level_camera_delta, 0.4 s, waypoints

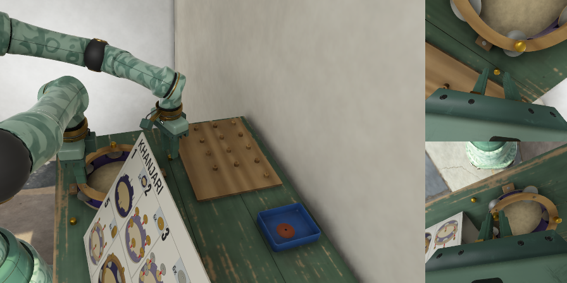R -270 583 593, 0 100 0, -19 0 98, 14. L -83 638 764, 0 100 -1, -66 0 76, 32. Base. Camera 676, 4 62 79, 100 -6 0

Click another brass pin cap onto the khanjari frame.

R502524501500500500486 L500523504 B500500500
